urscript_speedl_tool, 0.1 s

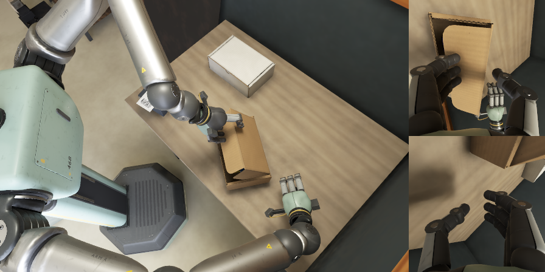R 200 881 191, 13 69 71, -36 -64 68, 24, tips 0 -22 145, 23 21 147, 0 20 147, -23 20 147. L -2 769 356, 49 86 9, 85 -50 15, 55, tips 0 37 145, 23 -36 146, 0 -36 147, -23 -35 146. Base. Camera 967, -10 91 40, 99 11 0

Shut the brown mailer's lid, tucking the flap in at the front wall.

speedl(in_tool([0.017, 0.110, 0.170, 0.00, 0.00, 0.00]), a=5) # right
rq_move(207) # right
set_thumb([0.000, 0.000, 0.000]) # right
set_index([0.000, 0.000, 0.000]) # right
set_middle([0.000, 0.000, 0.000]) # right
set_ring([0.000, 0.000, 0.000]) # right
speedl(in_tool([0.000, 0.000, 0.000, 0.00, 0.00, 0.00]), a=5) # left
rq_move(144) # left
set_thumb([0.000, 0.000, 0.000]) # left
set_index([0.000, 0.000, 0.000]) # left
set_middle([0.000, 0.000, 0.000]) # left
set_ring([0.000, 0.000, 0.000]) # left
set_base([0.000, 0.000, 0.00])
